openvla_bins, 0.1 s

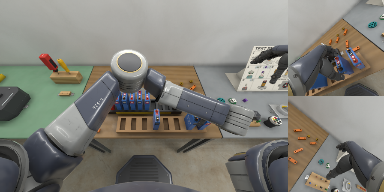R 494 -106 446, 1 58 81, -1 -81 58, 96, tips 15 -12 123, 21 106 124, 4 106 125, -13 107 122, -28 104 102. L 250 87 517, 0 58 82, 0 82 -58, 82, tips 15 2 124, 24 -95 125, 7 -95 125, -10 -41 66, -21 -39 60. Base. Head 0 54. Camera 627, 0 -58 -81

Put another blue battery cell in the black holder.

128 128 128 128 128 128 255 128 128 128 128 128 128 128 128 128 128 128 128 128 128 128 128 132 133 128 128 128 219 128 128 128 128 128 128 128 128 128 128 128 128 128 128 128 128 128 128 128 128
